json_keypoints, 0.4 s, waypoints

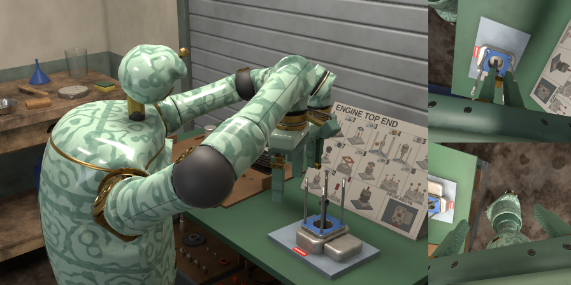R 400 -232 345, 0 0 -100, -44 -90 0, 110. L 521 106 237, -1 0 -100, 78 62 -1, 15. Base. Camera 242 -1201 833, 2 93 -38, 100 -3 -3
{"right": {"points": [400.6, -231.6, 465.4, 429.1, -173.4, 345.3, 371.8, -290.2, 345.5]}, "left": {"points": [522.5, 105.9, 356.7, 534.8, 116.7, 236.5, 507.6, 94.9, 236.9]}, "base": [0.0, 0.0, 0.000]}

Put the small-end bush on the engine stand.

{"right": {"points": [399.7, -230.8, 465.7, 428.3, -172.5, 345.6, 371.1, -289.3, 345.8]}, "left": {"points": [525.8, 94.4, 356.2, 537.6, 102.0, 236.2, 514.0, 86.7, 236.2]}, "base": [0.0, -0.1, -0.001]}
